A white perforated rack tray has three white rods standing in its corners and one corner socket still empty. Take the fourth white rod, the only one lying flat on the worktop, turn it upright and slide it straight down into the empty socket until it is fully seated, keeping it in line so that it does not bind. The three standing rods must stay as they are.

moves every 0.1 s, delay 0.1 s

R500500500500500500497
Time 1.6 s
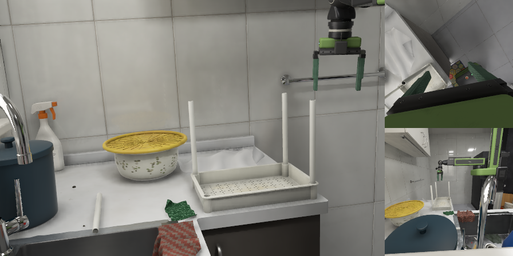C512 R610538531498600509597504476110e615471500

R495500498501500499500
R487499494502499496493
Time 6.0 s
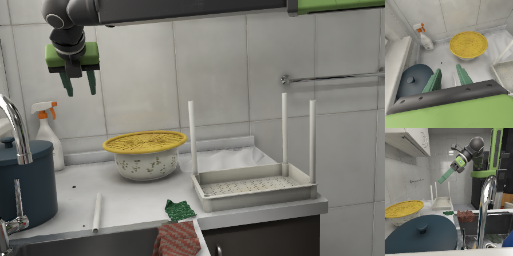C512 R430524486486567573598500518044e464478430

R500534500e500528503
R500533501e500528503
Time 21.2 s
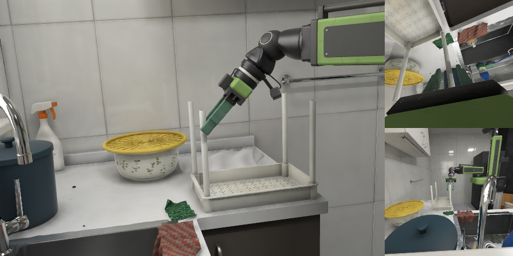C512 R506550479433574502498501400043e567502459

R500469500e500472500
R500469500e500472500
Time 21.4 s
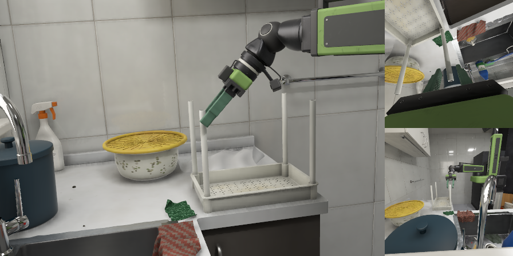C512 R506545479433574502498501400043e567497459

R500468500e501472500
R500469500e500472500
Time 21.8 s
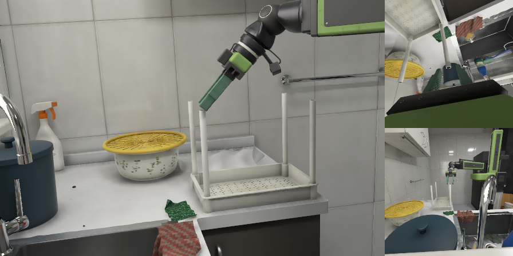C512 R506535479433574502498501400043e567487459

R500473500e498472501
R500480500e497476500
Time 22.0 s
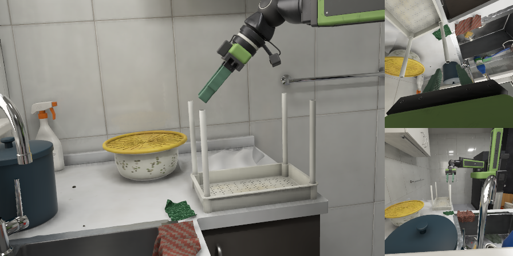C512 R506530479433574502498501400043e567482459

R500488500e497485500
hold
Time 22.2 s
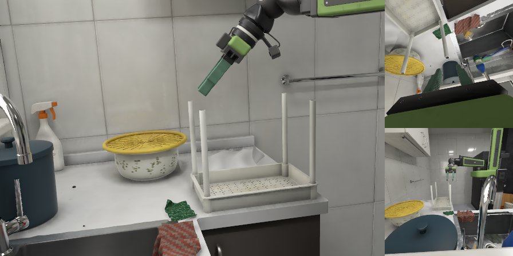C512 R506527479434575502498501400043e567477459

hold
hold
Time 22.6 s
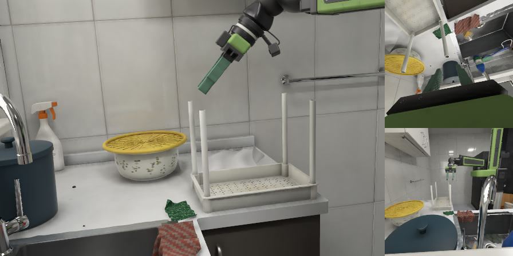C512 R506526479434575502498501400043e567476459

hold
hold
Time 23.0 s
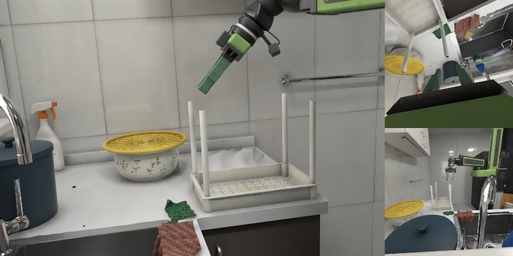C512 R506526479434575502498501400043e567476459

hold
hold
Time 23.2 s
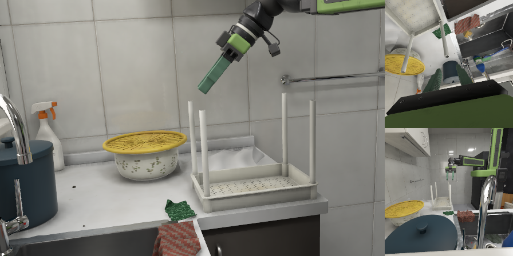C512 R506526479434575502498501400043e567476459

hold
hold
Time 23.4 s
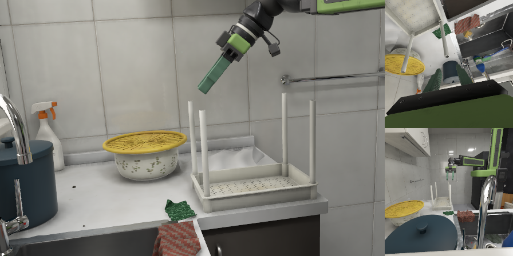C512 R506526479434575502498501400043e567476459

hold
hold
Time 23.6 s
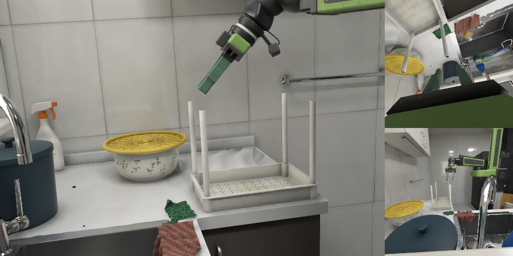C512 R506526479434575502498501400043e567476459

done
